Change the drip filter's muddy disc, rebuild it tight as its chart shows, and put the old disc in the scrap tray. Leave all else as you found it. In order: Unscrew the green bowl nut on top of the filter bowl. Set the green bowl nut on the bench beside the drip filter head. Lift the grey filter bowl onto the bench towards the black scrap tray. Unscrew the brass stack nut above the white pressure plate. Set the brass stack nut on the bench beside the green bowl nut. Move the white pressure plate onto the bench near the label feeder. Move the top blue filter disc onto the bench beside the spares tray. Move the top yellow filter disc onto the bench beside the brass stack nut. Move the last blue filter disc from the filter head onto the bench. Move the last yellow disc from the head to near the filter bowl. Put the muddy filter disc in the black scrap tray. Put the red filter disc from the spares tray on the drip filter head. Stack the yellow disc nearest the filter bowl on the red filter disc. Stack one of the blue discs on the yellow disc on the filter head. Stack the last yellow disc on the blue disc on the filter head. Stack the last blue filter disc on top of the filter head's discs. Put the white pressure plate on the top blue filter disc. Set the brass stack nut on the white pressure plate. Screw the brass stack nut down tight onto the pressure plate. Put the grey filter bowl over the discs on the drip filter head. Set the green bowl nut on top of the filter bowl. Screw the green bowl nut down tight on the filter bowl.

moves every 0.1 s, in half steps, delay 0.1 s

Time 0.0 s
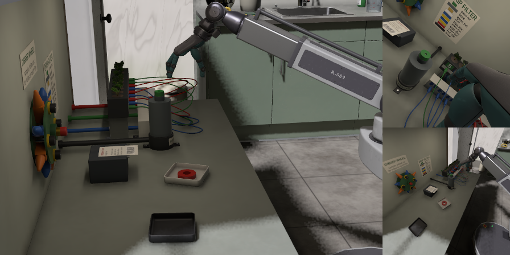C519 R493610713500600500401500486093t515490622i521603619m504605623r487605619l472601598e542569713

hold
R498500501
Ri501500500r500493502l500498501
Ri502500500m501500500r500464501l501481507
Rm502500500r501442485l504457503
Ri502500500m502500500r503438464l509439482
Rr504460461l509450468
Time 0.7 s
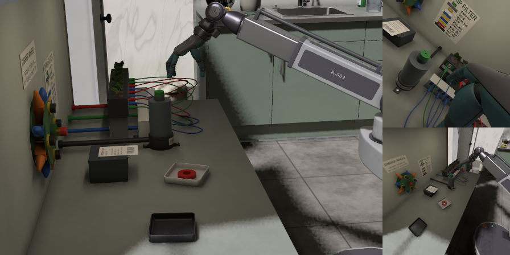C519 R493610713500600500401500486093t515490622i523603619m505605623r487572621l473583605e542569713

Rr503483471l507473470
Rr501495487l503492483
hold
R499498498r500499497
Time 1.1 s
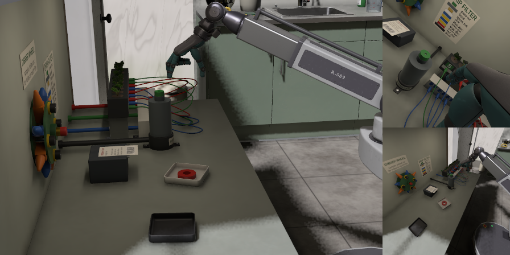C519 R493610713500600500401500487093t515490622i524603619m506605623r491532581l481533574e542569713

R500490500l501500498e502488499
R498480501
R498470501e497470499
R499462498e500462500
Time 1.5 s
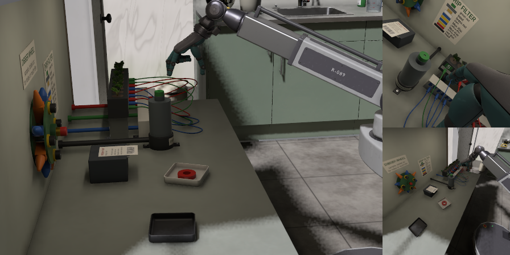C519 R493607713500600500401500487093t515490622i524603619m506605623r491531578l481532571e542567713

R499454498e500454500
R498448501e498450501
R498448501e498450501
R498458501e497458499
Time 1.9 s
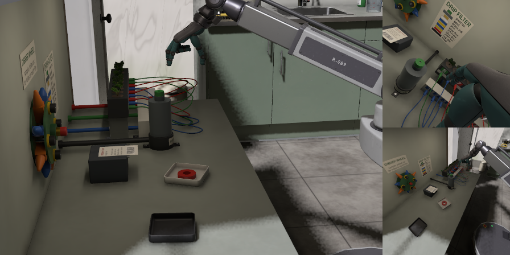C519 R493596713500600500401500486093t515490622i524603619m506605623r491531578l481532570e542554713

R499460498e500460500
R500458500e500458500
R498454501e500454500
R498460501e498460501
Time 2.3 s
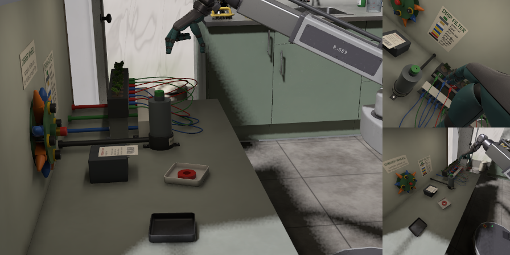C519 R493586713500600500401500486093t515490622i524603619m506605623r491531578l481532570e542545713

R497462499e499460498
R497460499e500458500
R498458501e500456500
R500458500e500456500
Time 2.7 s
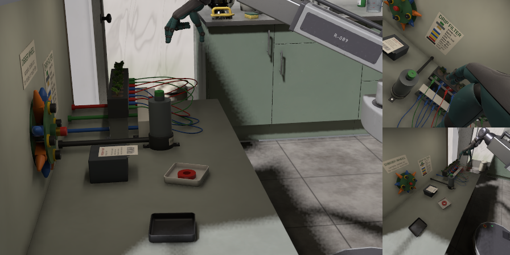C519 R493578713500600500401500486093t515490622i524603619m506605623r491531578l481532570e542538713

R500454500e500454500
R497452499e500452500
R497462499e497462499
R500462500e500462500
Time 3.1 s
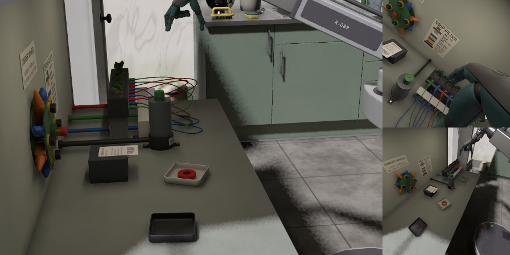C519 R493568713500600500401500486093t515490622i524603619m506605623r491531578l481532570e542528713

R500458500e500456500
R498454501e500454500
R497462499e498462501
R497466499e500464500
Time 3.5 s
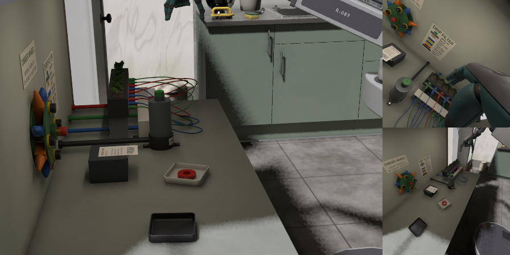C519 R493559713500600500401500486093t515490622i524603619m506605623r491531578l481532570e542519713

R498470501e500468500
R498476501e501474502
R498486501
hold
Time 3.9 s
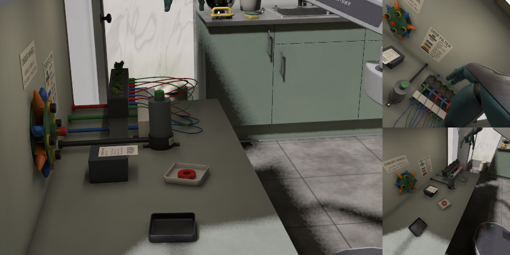C519 R493553713500600500401500487093t515490622i524603619m506605623r491531578l481532570e542512713

R499500498
hold
hold
hold
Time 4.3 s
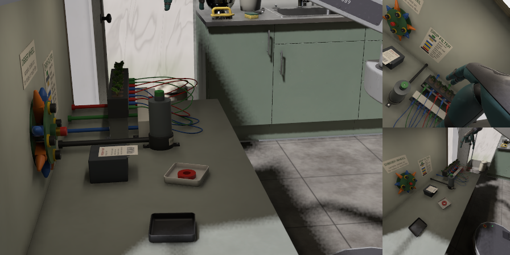C519 R493552713500600500401500487093t515490622i524603619m506605623r491531578l481532570e542512713

R490506503500506500500t500503500i500498501m500497500
R480516505500516500500t500507500i500495502m500493500
R468528507500526500500t500510500i500492503m500490500
R457538508500534500500t500511500i500490503m500489500
